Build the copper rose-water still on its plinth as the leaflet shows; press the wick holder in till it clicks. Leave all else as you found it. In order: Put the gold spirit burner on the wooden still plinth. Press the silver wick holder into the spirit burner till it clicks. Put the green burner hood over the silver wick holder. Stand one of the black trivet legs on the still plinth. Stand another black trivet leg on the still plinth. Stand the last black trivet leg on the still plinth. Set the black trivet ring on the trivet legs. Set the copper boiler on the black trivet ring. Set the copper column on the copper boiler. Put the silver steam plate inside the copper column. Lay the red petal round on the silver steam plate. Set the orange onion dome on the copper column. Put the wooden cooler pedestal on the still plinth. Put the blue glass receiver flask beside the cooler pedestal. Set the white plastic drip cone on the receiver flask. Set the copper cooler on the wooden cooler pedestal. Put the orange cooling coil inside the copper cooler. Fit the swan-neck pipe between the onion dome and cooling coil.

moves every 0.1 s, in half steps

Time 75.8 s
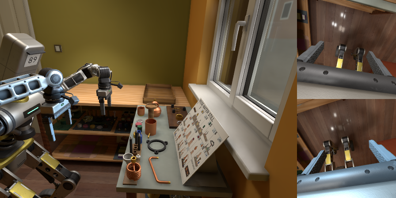C521 R419589391500600500494500400110e375547335 L445601468500600500494500400110e406556528

hold
R500498500 L500498500
R500490500e500490500 L500490500e500490500
R500478500e500478500 L500478500e500478500
R500470500e500468500 L500470500e500468500
R500462500e500462500 L500462500e500462500
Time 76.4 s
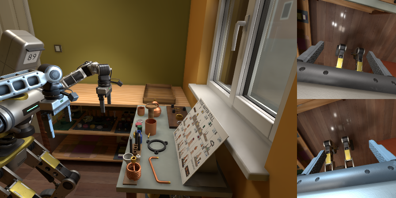C521 R419585391500600500494500400110e375542335 L445596468500600500494500400110e406552528

R500454500e500458500 L500454500e500458500
R500448500e500456503 L500448500e498454499
R500454500e500458503 L500454500e498458499
R500460500e500460500 L500460500e500462500
R500462500e500460500 L500460500e500460500
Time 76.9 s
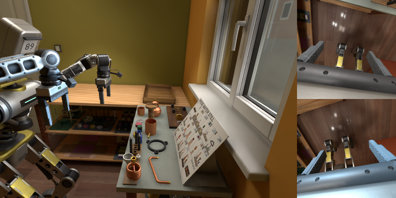C521 R419572391500600500494500400110e375531335 L445584468500600500494500400110e406540528

R500460500e500460500 L500458500e500460500
R500462500e500460500 L500462500e500460500
R500460500e500460500 L500462500e500460500
R500462500e500460500 L500462500e500460500
R500462500e501462498 L500462500e500462500
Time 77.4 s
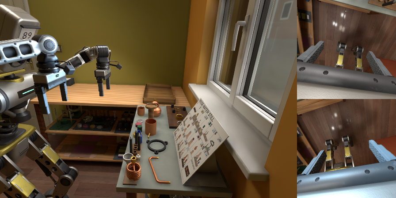C521 R419561391500600500494500400110e375520335 L445573468500600500494500400110e406529528

R500460500e500460500 L500460500e500460500
R500458500e500460500 L500458500e500460500
R500462500e500460500 L500460500e500460500
R500462500e500460500 L500462500e500460500
R500462500e500460500 L500462500e500460500
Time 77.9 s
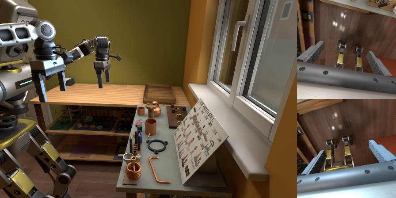C521 R419550391500600500494500400110e375509335 L445562468500600500494500400110e406518528

R500458500e500460500 L500460500e500460500
R500462500e500460500 L500462500e500462500
R500462500e500462500 L500460500e500462500
R500464500e501462498 L500462500e500462500
R500462500e501460498 L500462500e500460500
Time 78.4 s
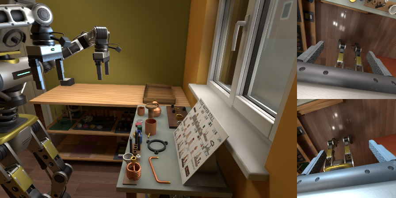C521 R419539391500600500494500400110e375498335 L445551468500600500494500400110e406507528

R500464500e501460498 L500466500e502460501
R500472500e500464497 L500474500e502466501
R500484500e498478499 L500484500e502478501
hold
hold
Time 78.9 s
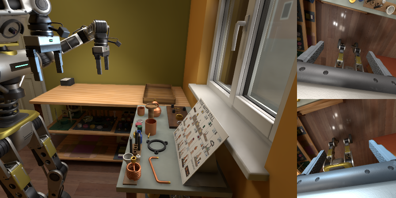C521 R419534391500600500494500400110e375491335 L445545468500600500494500400110e406500528

hold
hold
hold
hold
B504500506
B510500516
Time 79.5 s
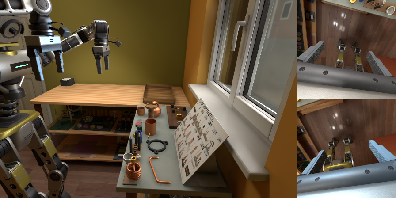C521 R420533391500600500494500400110e377491335 L445545468500600500494500400110e406500528

B518500528
B525501539
R503500503 L503500503 B532502549
B537502558
B541502565
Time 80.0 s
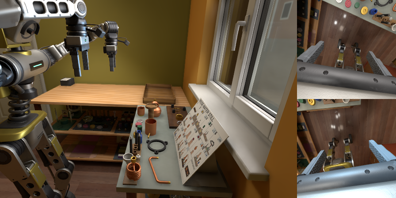C521 R444533409500600500513500401110e407491344 L455545489500600500513500401110e406500539

R502500501 B544503570
L499500502 B547503574
B549503577
B549504577
B548504575
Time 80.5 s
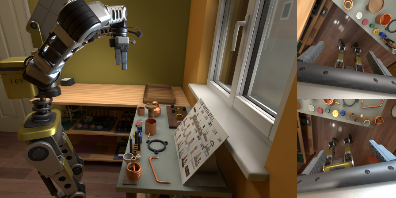C521 R475533445500600500540500408110e458491371 L463545525500600500540500409110e401500558

B545503572
B542503568
B538502561
B533502553
B528501543
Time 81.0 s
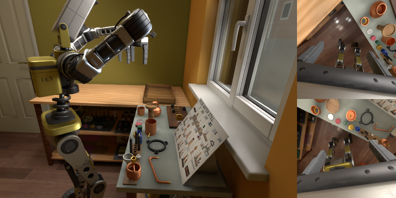C521 R492533480500600500561500420110e493491406 L461545554500600500561500420110e392500573

B521501533
L501500498 B514500522
B506500510
R499498494 L501498496 B501500499
B499500490
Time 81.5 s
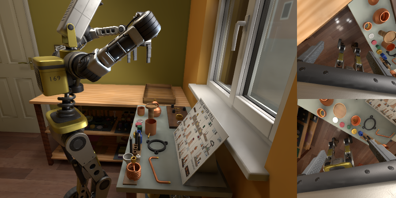C521 R494533487500600500564500423110e502491417 L460545560500600500564500423110e390500577

B500500480
R502502501 B501500471
B501500462
R501500498 L501500498 B500500455
B500500447
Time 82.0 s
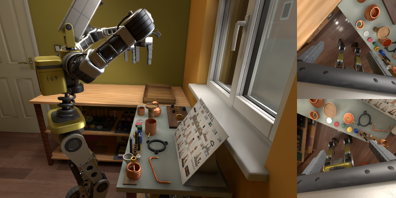C521 R497533473500600500553500415110e495491404 L473545551500600500553500415110e404500577

B500500440
B500500434
B500500429
R498500499 B500500425
L501500498 B500500423
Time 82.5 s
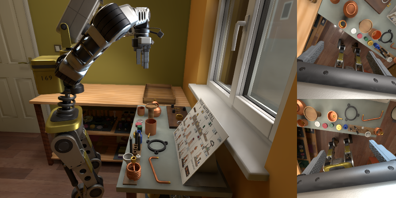C521 R496533446500600500529500404110e477491381 L493545527500600500529500404110e433500571

B500500421
B500500419
B500500419
B500500421
B500500424
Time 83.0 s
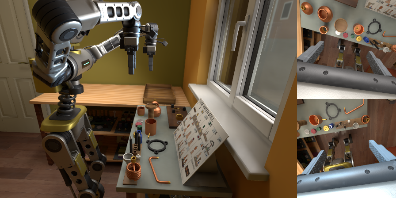C521 R486533417500600500499500400110e449491360 L508545495500600500499500400110e464500555

B500500428
B500500432
B500500437
B500500444
L499500502 B500500451
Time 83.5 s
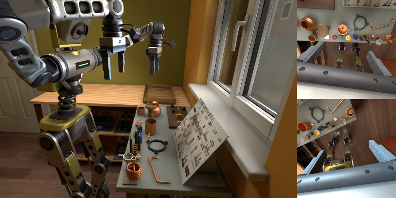C521 R473533397500600500475500403110e421491350 L513545467500600500475500403110e485500535

B500500459
B500500467
L502500501 B500500476
R502500501 L500500503 B500500485
hold
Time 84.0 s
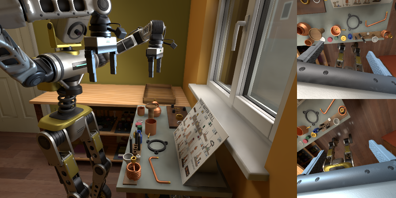C521 R466533390500600500466500406110e408491348 L513545456500600500466500406110e492500525

hold
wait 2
R500500500 L500500500
hold
hold
R487520479500500497500 L492532504500502497500
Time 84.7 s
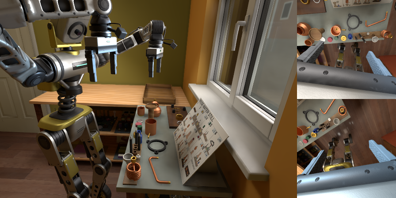C521 R466534390500600500466500406110e408491349 L512545456500600500466500406110e492500525

R474544456498500496500 L481566508497506495500
R464558440498500493500 L474588510496508492500
R462564433496500492500 L471598513496508492460e506532531
R461568431496500492500 L469602513496508492460e505532525
R461568431496500492500 L470602511496508492460e506536521
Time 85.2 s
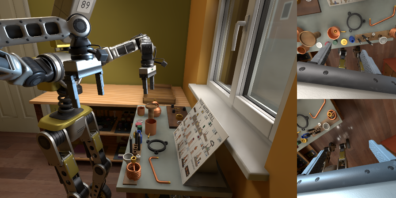C521 R456551372507600498466500406110e393505337 L505571459508600497459500409070e494509532

R459566430496500492500 L471602513496508492469e507538516
R459566430497500495500 L471602513496510492500e508540512
R461566431497500495500 L470602511495510491500e509542508
R461566431496500492500 L470602511494508492500e509546502
R461566431496500492500 L470602511495508493500
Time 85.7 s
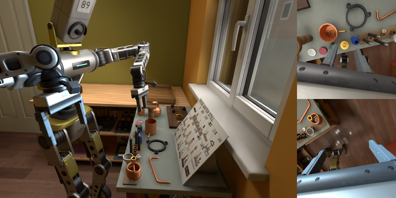C521 R445569353515599495466501406110e372528334 L497600463515598491451500413043e496520535

R459566433495500493500 L471602513496508492500
R466556441497500495500 L473602511495508491500
R473544454498500496500 L475598511494510492500
R485524474 L484586507495508493500e503550490
Re495510503 L491570505497504495500
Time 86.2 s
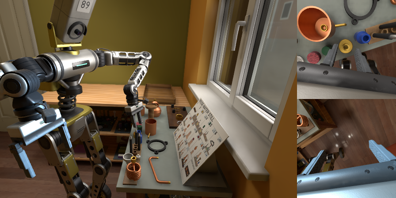C521 R438580341519598494466500406110e358542339 L490625465521597486445500416043e498536533

R501500498 L496540502
hold
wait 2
L500500500
hold
L500510500
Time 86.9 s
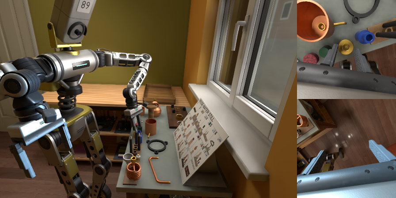C521 R439580341519598493466500406110e358543339 L490629465522597485445500417043e498539532

L500526497
L498534499
L500530500
L500522500
hold
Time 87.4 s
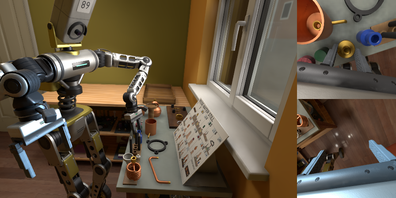C521 R439580341519598493466500406110e358543339 L490636465522597486445500417043e498544531

hold
hold
L502500501500500500460
L502500501500500500460
L500500500500500500460
L500500500500500500490
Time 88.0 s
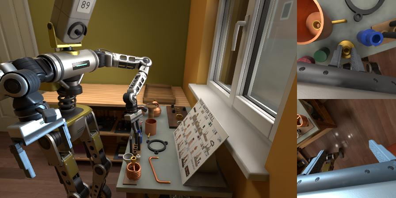C521 R439580341519598493466500406110e358543339 L490636465522597486445500417023e498545531

L500500500500500500490
L500500500500500500490
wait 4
L500472500
L502442501500496500500e501462511
L507418504500492500500e500442516
L513404506500490500500e497438523
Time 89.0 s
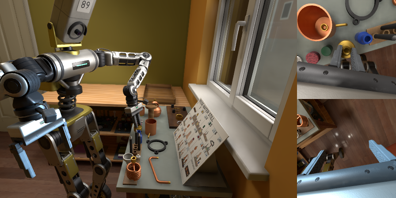C521 R439580341519598493466500406110e358543339 L491622466522597486448500415023e498537533

Re500504500 L524398509502490501500
L536402516502490501500
L556416526500490500500
L574434533500488500500
L589464540500488500500
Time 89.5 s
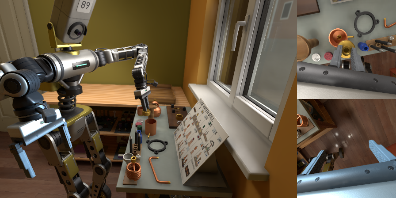C521 R439580341519598493466500406110e358543339 L505600472523597489457500410023e492524546

L598490542501490498500e482492532
L601510544501490498500
L598520547501488498500
L592524555500488500500
L588524560498490499500
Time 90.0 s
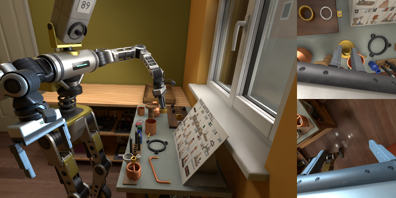C521 R439580341519598493466500406110e358543339 L532604486524597491467500406023e489526551

L583524566500490497500
L575524575501488498500e495510509
L569524583500488500500e493508512
L562524588500490500500e490512515
L552524594500490500500e488514518
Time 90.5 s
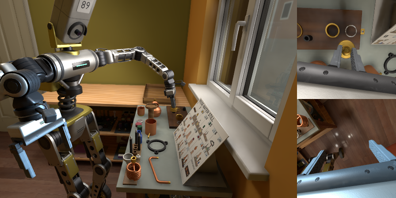C521 R439580341519598493466500406110e358543339 L551611508525597494476500403023e487529555

L543522595501488498500
L537524600501488498500
L533524602500490500500
L529524604500490500500
L528526601501488498500
